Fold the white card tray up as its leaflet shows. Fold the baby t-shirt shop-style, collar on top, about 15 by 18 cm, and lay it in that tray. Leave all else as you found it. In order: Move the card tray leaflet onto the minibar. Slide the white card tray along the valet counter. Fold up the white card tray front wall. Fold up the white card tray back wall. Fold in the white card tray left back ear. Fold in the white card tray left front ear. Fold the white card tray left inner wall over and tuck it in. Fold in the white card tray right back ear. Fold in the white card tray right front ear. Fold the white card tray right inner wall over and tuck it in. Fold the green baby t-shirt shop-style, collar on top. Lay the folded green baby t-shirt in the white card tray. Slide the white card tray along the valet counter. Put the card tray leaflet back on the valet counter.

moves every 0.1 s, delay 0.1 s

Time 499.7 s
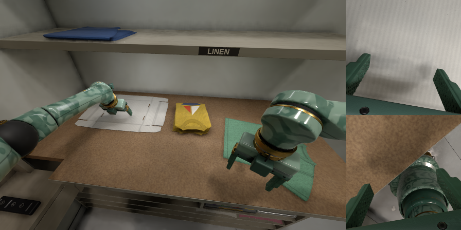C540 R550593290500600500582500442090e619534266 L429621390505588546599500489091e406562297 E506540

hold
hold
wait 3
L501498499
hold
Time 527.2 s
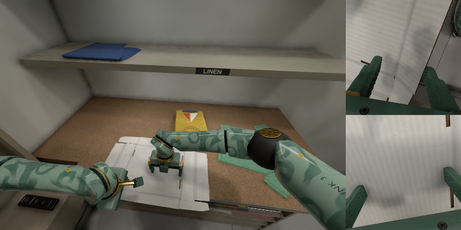C540 R491645318499600501599501488110e555565293 L454637295502597525490525404060e383568278 E506540

R501505497 L502497502
L502497503
R501506497 L502497505
L502496507
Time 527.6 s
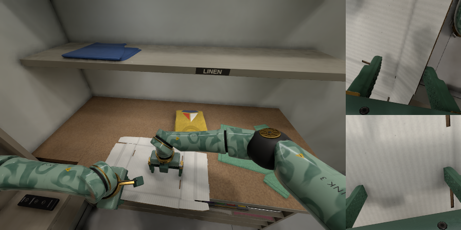C540 R491645318500600501599501488110e555565293 L454637296502597525490525404060e383567279 E506540

L502497509
L503498510499499499500
L503499512497499500500
L502499512495500500500
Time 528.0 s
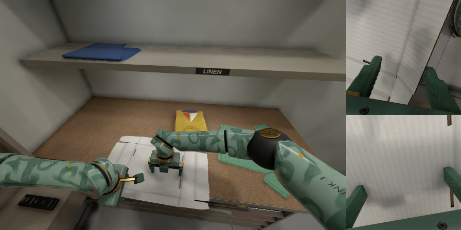C540 R491645318500600501599501488109e555565293 L455637298502597522490523403061e384566280 E506540

R500506498 L502500513493500500500
L502500513492499501500
L502500512492499501500
L503501511492499500500e507494510
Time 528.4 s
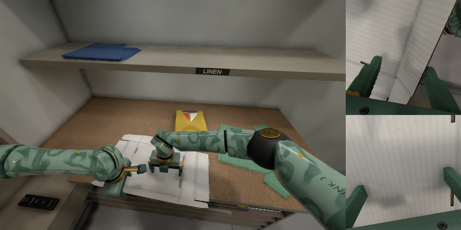C540 R491645318500600501599501488110e555565293 L455637302500599510489510401061e386565284 E506540

L503502511493499500500
L502501509494500500500
L502501508
hold
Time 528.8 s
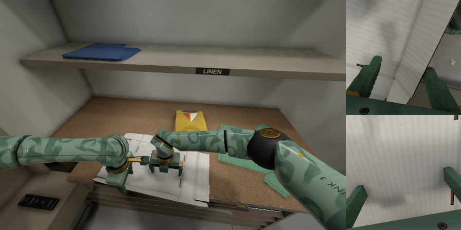C540 R491645318500600501599501489110e555565293 L455637304499600499489499401061e389563287 E506540

hold
L503498503501505500500
L503496502501510500500
L503495503501507499500
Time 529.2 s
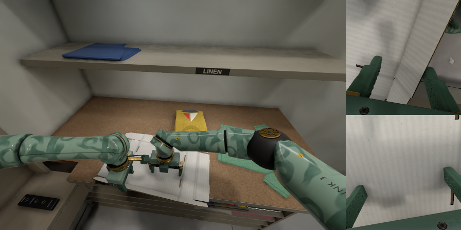C540 R491645318500600500599501489110e555565293 L456637304499600499483499401060e389563287 E506540

L503495506
L502495508
L503496510501500500500
L503497510
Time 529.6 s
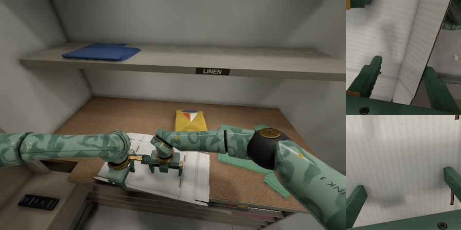C540 R491645318500600500599501489110e555565293 L456635306500600499479499402060e390562288 E506540

L503499510
L503501511
L502503511
L502504510
